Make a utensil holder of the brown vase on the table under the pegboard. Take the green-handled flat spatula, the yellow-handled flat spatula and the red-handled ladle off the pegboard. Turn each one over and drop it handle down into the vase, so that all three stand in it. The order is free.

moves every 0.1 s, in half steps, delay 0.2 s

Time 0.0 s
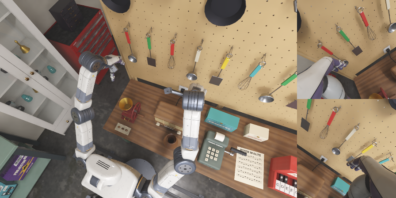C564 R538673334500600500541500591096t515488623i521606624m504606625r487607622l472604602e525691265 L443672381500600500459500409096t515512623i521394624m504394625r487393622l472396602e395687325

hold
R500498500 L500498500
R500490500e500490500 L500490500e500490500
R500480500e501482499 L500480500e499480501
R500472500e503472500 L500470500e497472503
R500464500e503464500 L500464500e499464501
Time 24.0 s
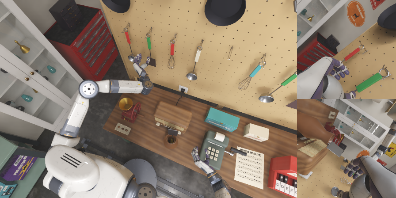C564 R560760284518515597402500518044t515517624i521576625m504576625r487576622l472579609e555687187 L477693422542500591591500458044t515482624i521424625m504424625r488423622l473421609e409665350

L514500528i500504500m500504500r500505500l500504500
L519500541t500497500m500501500r500502500l500502500
L524502555t499499500i500501500m500501500
L527500564t500496500i500503500m500501500
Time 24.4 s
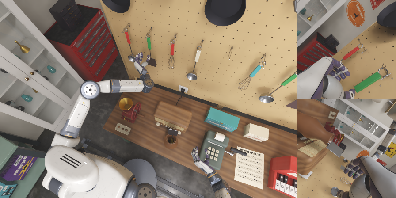C564 R560760284518515597402500518044t515517624i521576625m504576625r487576622l472579609e555687187 L480693427542500591591500458034t516477624i521429625m504429625r488429622l472426609e412667349

L528500556t500501500i500501500m500499500
L524498547t500501500i500499500m500500501e537548489
L516500532e525540491
L507502521i500499500m500501500e516532496
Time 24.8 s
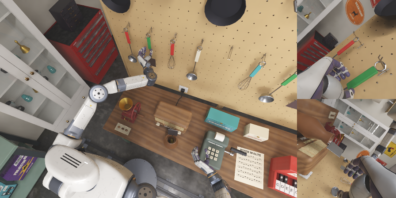C564 R560760284518515597402500518044t515517624i521576625m504576625r487576622l472579609e555687187 L485693438542500591591500458032t515477624i521430625m504429625r488429622l472427609e420676347

L503500508
hold
hold
Lt500496500i500505500m500505500r500505500l500505500
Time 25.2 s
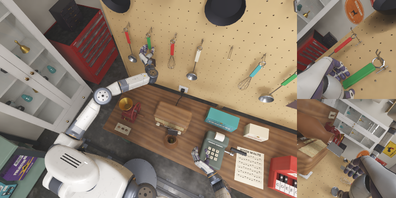C564 R560760284518515597402500518044t515517624i521576625m504576625r487576622l472579609e555687187 L486693441542500591591500458033t515477624i521429625m504430625r488429622l472427609e422680346

hold
Lt500496500i500505500m500505500r500505500l500505500
Lt500496500i500505500m500505500r500505500l500505500
Li500505500m500505500r500505500l500505500
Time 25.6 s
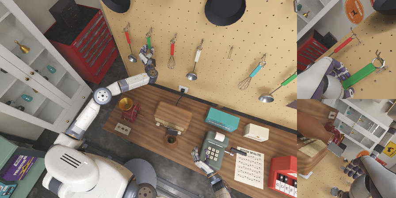C564 R560760284518515597402500518044t515517624i521576625m504576625r487576622l472579609e555687187 L486693441542500591591500458024t515473624i521434625m504435625r488434622l472432609e422680346

Lt500496500i500505500m500505500r500505500l500505500
Lt500498499i500502499m500501499r500506500l500506500
Lt501491498i500504499m500502499
Lt501484495i500507497m500503498
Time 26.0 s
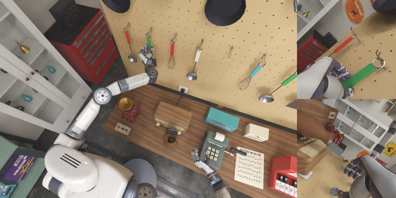C564 R560760284518515597402500518044t515517624i521576625m504576625r487576622l472579609e555687187 L486693441542500591591500458019t515473625i521438626m504438626r488441622l472439609e422680346

Lt501483495i500508497m500504498
L501496501t501483495i499510497m500506498r500501500l500501500
L501488501
L500484500
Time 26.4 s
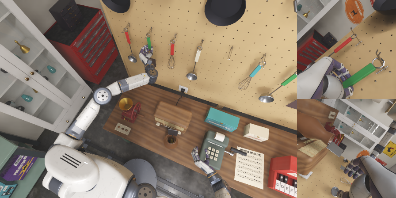C564 R560760284518515597402500518044t515517624i521576625m504576625r487576622l472579609e555687187 L486693441542500591591500458017t515470624i521438625m504437625r488443622l472442609e422680346

L499486496e492498506
L499490496e489504506
Le492504503
L500498500
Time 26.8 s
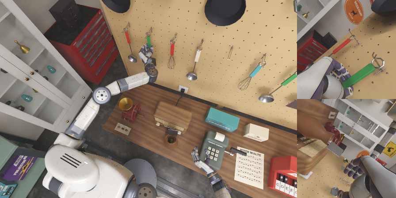C564 R560760284518515597402500518044t515517624i521576625m504576625r487576622l472579609e555687187 L486691441542500591591500458017t515470624i521438626m504438626r488444622l472442609e421680347

hold
hold
L496500490
L490500476
L479498459
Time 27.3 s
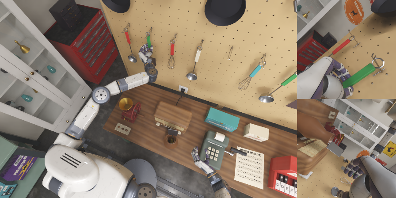C564 R560760284518515597402500518044t515517624i521576625m504576625r487576622l472579609e555687187 L486690441542500591591500458017t515470624i521438626m504438626r488444622l472442609e420680347

L473498442
L470500428499500499500
L476502417497500494500
L494512401491498480500e479480504
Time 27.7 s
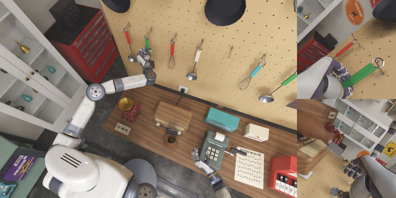C564 R560760284518515597402500518044t515517624i521576625m504576625r487576622l472579609e555687187 L482691431542500591591500458017t515470624i521438626m504438626r488444622l472442609e410674351

L511520387483498466500
L522524387476498451500
L525522398470496439500
L527524408466496432500
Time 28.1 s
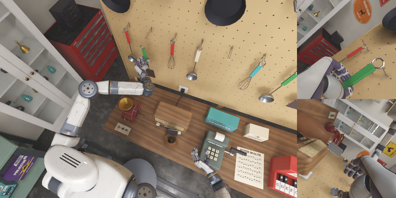C564 R560760284518515597402500518044t515517624i521576625m504576625r487576622l472579609e555687187 L481693410541501591590481459017t515470624i521438626m504438626r488444622l472442609e407672352

L527524414467496431500
L525524415467494431500
L528524415467494431500
L529524416467494431500e506536500
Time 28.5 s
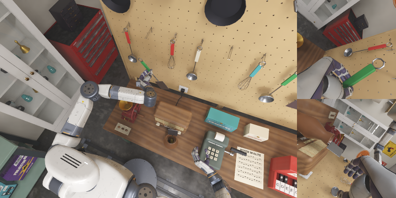C564 R560760284518515597402500518044t515517624i521576625m504576625r487576622l472579609e555687187 L486698391540502592570435471017t514470624i521438626m504438626r488444622l472442609e409679353

L529526416467496431500t503485496m501507497e503524500
L529524416470496431500e499516501
L529526416470494431500e499524501
L529528416469494429500e501546499
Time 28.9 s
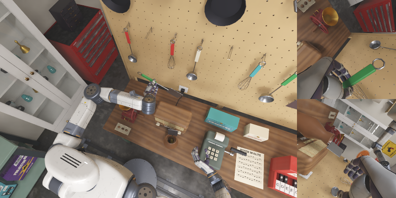C564 R561760284518515597402500518044t515517624i521576625m504576625r487576622l472579609e555686187 L492703374538505593531405492017t515470624i521438625m504438626r488444622l472442609e409685353

L531530418469494432500e506566494
L532528419470494431500
L531530418470492431500
L529530419470492431500
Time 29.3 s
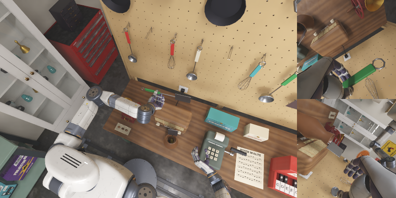C564 R560759284518515597402500518044t515517624i521576625m504576625r487576622l472579609e555687187 L498709357536507593483402514017t515470624i521438625m504438626r488444622l472442609e410697352

L528530421473492431500
L529534419473492431500
L529536419473492431500
L529538422473490431500
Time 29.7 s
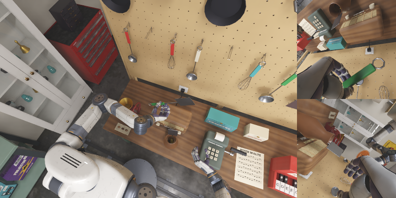C564 R560760284518515597402500518044t515517624i521576625m504576625r487576622l472579609e555687187 L504715341534509594438428529017t515470624i521438625m504438626r488444622l472442609e412714347

L531542421473490431500
L532556416476490434500e510588436
L534568412479492439500e514580429
L531580421486494458500e511568432
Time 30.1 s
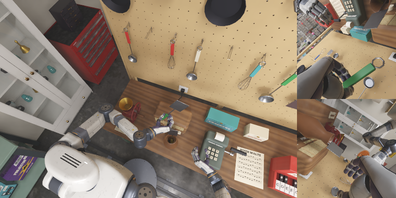C564 R560760284518515597402500518044t515517624i521576625m504576625r487576622l472579609e555687187 L510724324532512594410472534017t516470624i521438626m504438626r488444622l472442609e414734335

L525590438491498477500e500568429
L517588466e484560439
L508578486500500497500e474554449
L503558500e476538465
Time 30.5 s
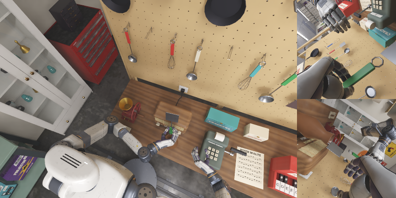C564 R561760284518515597402500518044t515517624i521576625m504576625r487576622l472579609e555687187 L516741309532513594405500532017t516470624i521438626m504438625r488444622l472442609e414748321

L500538503e482524479
L500518503e490512490
hold
hold
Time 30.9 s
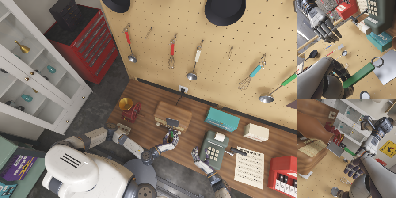C564 R560760284518515597402500518044t515517624i521576625m504576625r487576622l472579609e555687187 L517751309531512594405500532017t516470624i521438626m504438625r488444622l472442609e410753315

hold
Lt500484496
L499504501
L499512501
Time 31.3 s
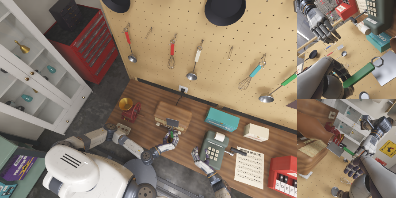C564 R560760284518515597402500518044t515517624i521576625m504576625r487576622l472579609e555687187 L517752309532512594405500532017t516470624i521438626m504438625r488444622l472442609e410754315

L497528503
L497544506
L497562506501502501500e472526475
L496574501e472530466
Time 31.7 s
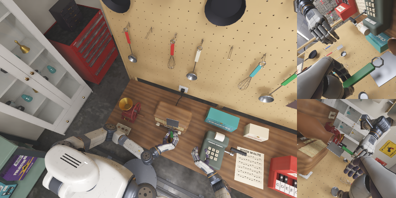C564 R560760284518515597402500518044t515517624i521576625m504576625r487576622l472579609e555687187 L517756309531512594405500532017t516470625i521438626m504438625r488444622l472442609e409755315

L496582496e479524470
L497580494e487518473
L499576496e484522462
L499572496e487522462
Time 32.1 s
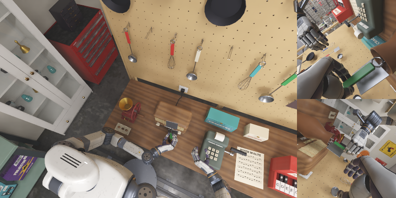C564 R560760284518515597402500518044t515517624i521576625m504576625r487576622l472579609e555687187 L516771310532512594405500532017t516470625i521438626m504438625r488444622l472442609e404760308

L499558496t499484495i500510497
L499536496
L500518497t500492498i500505499m500503499
Lt501500500i499500500m500501500
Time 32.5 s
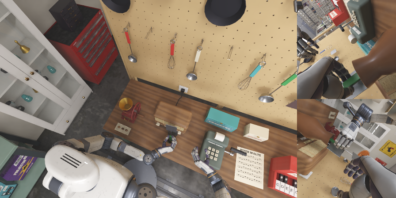C564 R560760284518515597402500518044t515517624i521576625m504576625r487576622l472579609e555687187 L516784309532512594405500532017t515470625i521438626m504438625r488444622l472442609e402763303

Lt501502500i499498500m500498500r500498500l500498500
L499500501t500504500i500496500m500496500r500495500l500495500
Lt499506500i500493500m500492500r500488500l500490500
Lr500488500l501490500
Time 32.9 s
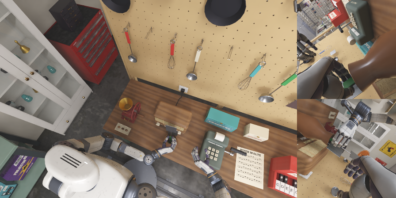C564 R560760284518515597402500518044t515517624i521576625m504576625r487576622l472579609e555687187 L516786308532512594405500533021t516472625i520436626m504437626r488443622l472441609e402763303

Lt499502500m500497500l500491500
Ll500495500
hold
hold
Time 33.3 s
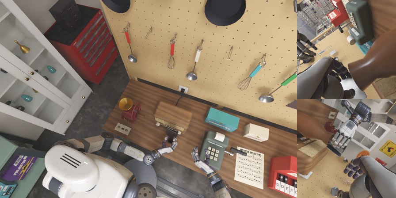C564 R560760284518515597402500518044t515517624i521576625m504576625r487576622l472579609e555687187 L515786309532512594405500532033t515477625i520430626m504430626r488430622l472429609e402763303

Lt500499500
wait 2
L497498489t500506500i501494500m500494500r500493500l500493500
L493494479500498500500
L484482468
L476466468
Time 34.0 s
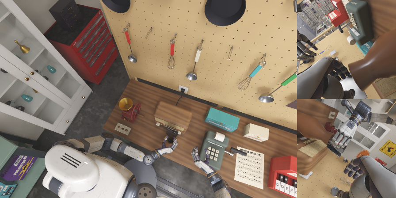C564 R560760284518515597402500518044t515517624i521576625m504576625r487576622l472579609e555687187 L515785307532512594405499532040t515480625i521425626m504426626r488425622l472422609e402764301

L462442487
L449418511501500504500e459496535
L438402537506502514500e455486560
L432398554511504528500e461474574
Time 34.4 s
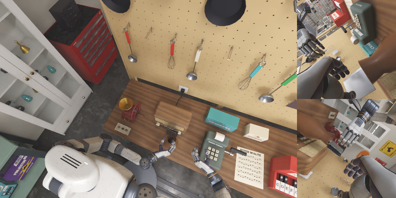C564 R560760284518515597402500518044t515517624i521576625m504576625r487576622l472579609e555687187 L507774304532512594405499532043t515482625i521424626m504424626r488423622l472421609e396764304

L431400567517506545500e473462586
L432404574523508559500e490446595
L434410575528510571500e505432598
L434414581531510576500e513418598
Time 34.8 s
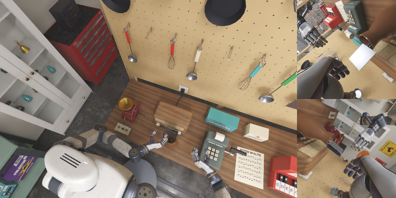C564 R560760284518515597402500518044t515517624i521576625m504576625r487576622l472579609e555687187 L493754316533511594412468535044t515482625i521424626m504424626r488423622l472421609e390757321

L435420585531510576500
L437424589531508576500
L435426594533508578500
L437428598533506578500
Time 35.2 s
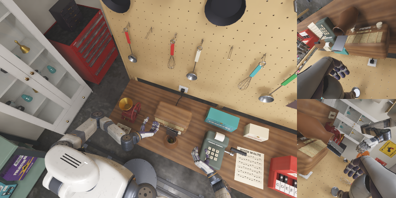C564 R560760284518515597402500518044t515517624i521576625m504576625r487576622l472579609e555687187 L480737333535508593444422528044t515482625i521424626m504424626r488423622l472421609e391739339

L437430601533506578500
L438434602533506578500e480376557
L441438605533506578500e466344557
L442440606533504575500e462322544
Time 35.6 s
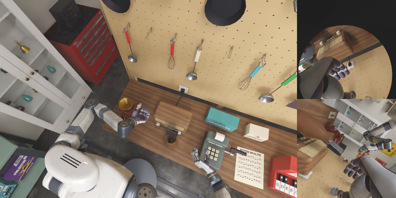C564 R560760284518515597402500518044t515517624i521576625m504576625r487576622l472579609e555687187 L467723353538506592496400508044t515482625i521424626m504424626r488423622l472421609e388717353

Re499500499 L442440609533504575500e458314526
L444446610533504575500e462328504
L445446615534504576500e466364492
L448450615534504573500e470410487
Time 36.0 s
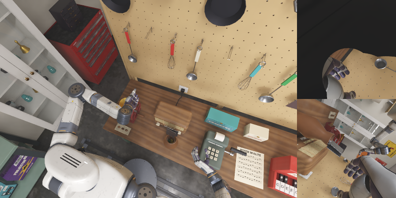C564 R560760284518515597402500518044t515517624i521576625m504576625r487576622l472579609e555687187 L455711375539504592547413483044t515482625i521424626m504424626r488423622l472421609e380681359

L451456618534504573500
L454458620534502573500
L461462622534502571500
L466464625531504565500
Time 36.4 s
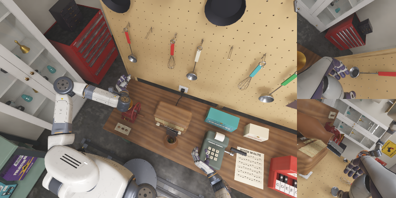C564 R560760284518515597402500518044t515517624i521576625m504576625r487576622l472579609e555687187 L445702399540502592582455465044t515482625i521424626m504424626r488423622l472421609e374665356

L475470622524504549500
L483474619518502535500
L496484603511500520500
L507492583504500510500
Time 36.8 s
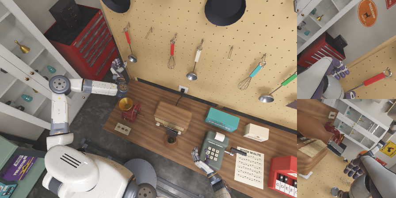C564 R560760284518515597402500518044t515517624i521576625m504576625r487576622l472579609e555687187 L439695424541500591591495459044t515482625i521424626m504424626r488423622l472421609e373661355

L513498555
L514500531500502500500
L511502511
L506502503
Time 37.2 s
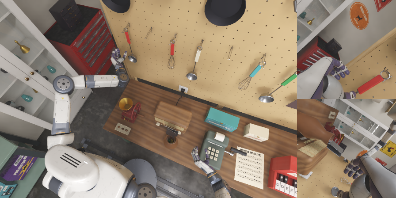C564 R560760284518515597402500518044t515517624i521576625m504576625r487576622l472579609e555687187 L440693438541500591591500459044t515482625i521424626m504424626r488423622l472421609e376663356

hold
hold
hold
hold
hold
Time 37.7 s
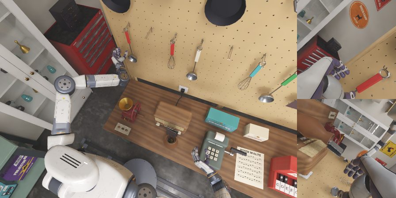C564 R560760284518515597402500518044t515517624i521576625m504576625r487576622l472579609e555687187 L441693438541500591591500459044t515482625i521424626m504424626r488423622l472421609e377663356

L501500499
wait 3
L504500507t500495499i500503499m500502499r500506500l500506500
L507500516t500489498i499506499m500503499
L511500528t500496500i500502500m500501500
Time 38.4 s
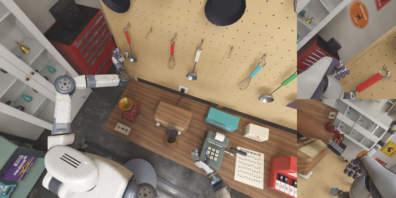C564 R560760284518515597402500518044t515517624i521576625m504576625r487576622l472579609e555687187 L441693438541500591591500459042t515481625i521425626m504425626r488424622l472423609e377664356

L519500541t500493499i500504500m500502500
L526500556t500502501i500502500m500503500
L528500565t500497499i500503499m500502499
L526500559t500503501i499500500m500502500
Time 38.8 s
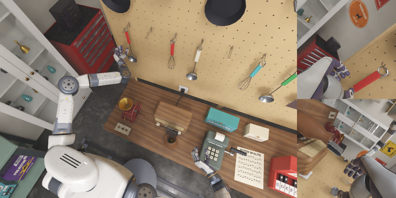C564 R560760284518515597402500518044t515517624i521576625m504576625r487576622l472579609e555687187 L445693447541500591591500459030t515474624i521430625m504428625r488429622l472427609e383667356

L523500548i500499500
L516500532
L510498521
hold
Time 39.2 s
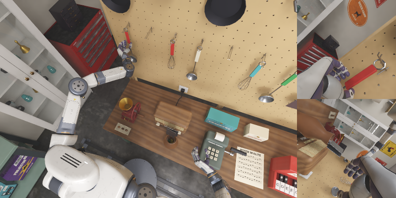C564 R560760284518515597402500518044t515517624i521576625m504576625r487576622l472579609e555687187 L450693457542500591591500458032t515476625i521429625m504430625r488429622l472427609e392672356

hold
hold
Lt500494500i500504500m500505500r500505500l500505500
hold
Lt500494500i500504500m500505500r500505500l500505500
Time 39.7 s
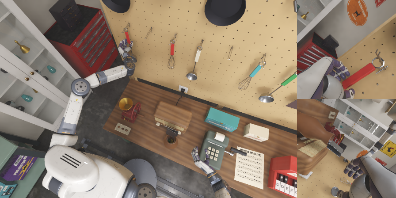C564 R560760284518515597402500518044t515517624i521576625m504576625r487576622l472579609e555687187 L450693458542500591591500458032t515476625i521429625m504430625r488429622l472427609e393673356

Lt500495500i500504500m500505500r500505500l500505500
Lt500495500i500504500m500505500r500505500l500505500
Lt500500499i500504501m499500500r500506500l501506500
L500496500t500497499i500499500m500501499
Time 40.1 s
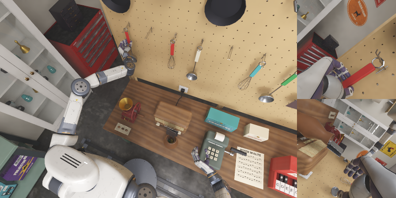C564 R560760284518515597402500518044t515517624i521576625m504576625r487576622l472579609e555687187 L450693458542500591591500458020t515470625i521435625m504436626r488436622l472434609e393673356

L500490500t501490497i500502499m500503499l500502500
L500484500t501483496i500505498m500505499
L499486499t502481494i500509497m500506498
L499490496m500507497
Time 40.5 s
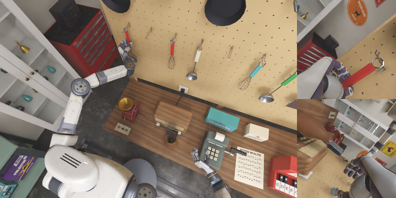C564 R560760284518515597402500518044t515517624i521576625m504576625r487576622l472579609e555687187 L450692458541500591591500459018t515469624i521435625m504436626r488441622l472439609e393672356

Lt502484495i499510497m501508497
hold
hold
hold
